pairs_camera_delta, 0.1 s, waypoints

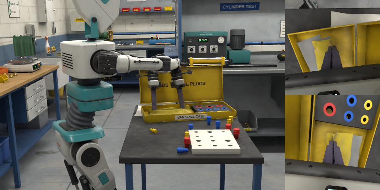R 237 69 2062, 18 98 10, 10 8 -99, 2. L 69 78 2044, 4 100 8, -10 -8 99, 3. Base. Camera 576, -3 -97 -22

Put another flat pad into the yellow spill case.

R: position x=+2 y=-2 z=+1 rotation rx=+0.0 ry=-0.1 rz=-0.1 grip=+26 | L: position x=+0 y=-2 z=+1 rotation rx=+0.0 ry=+0.0 rz=+0.1 grip=+26 | base forward=+0 left=+0 turn_left=+0.0
